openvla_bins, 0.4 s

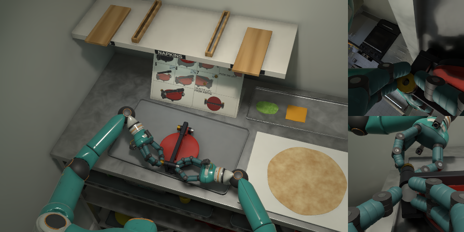R 23 202 1505, -93 -14 33, 31 -76 57, 6, tips 0 -12 145, 12 11 146, -12 12 146. L -59 184 1533, 58 81 -12, 53 -26 81, 11, tips 0 18 145, 12 -3 145, -12 -17 146. Base. Camera 1374, -7 -62 -78

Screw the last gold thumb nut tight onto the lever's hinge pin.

128 128 128 128 128 128 0 128 128 128 128 128 128 128 128 128 131 129 126 137 130 125 0 128 128 128 128 128 128 128 128 128 128 128 128
